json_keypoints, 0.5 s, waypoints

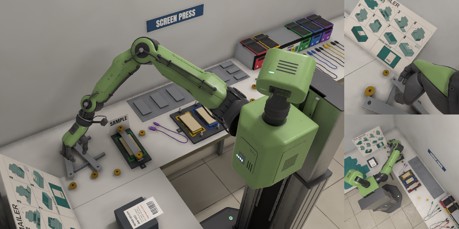R 541 -469 83, 4 7 -100, 99 13 5, 34, tips 15 22 124, 24 72 125, 7 71 126, -10 40 66. Base. Camera 657 444 1128, -37 -61 -70, -86 52 -1
{"arm": {"points": [536.4, -476.6, 203.0, 514.2, -472.3, 82.1, 567.5, -465.2, 84.5], "thumb": [14.5, 22.4, 124.4], "index": [24.2, 71.5, 125.4], "middle": [6.7, 71.0, 125.6], "ring": [-9.8, 40.5, 65.8]}, "base": [0.0, 0.0, 0.000]}

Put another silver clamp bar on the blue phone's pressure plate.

{"arm": {"points": [527.9, -486.3, 200.3, 505.0, -481.9, 79.6, 558.0, -473.5, 81.8], "thumb": [14.7, 22.8, 124.4], "index": [24.2, 71.1, 125.4], "middle": [6.7, 70.5, 125.6], "ring": [-9.9, 40.6, 65.3]}, "base": [-0.3, 0.0, 0.000]}
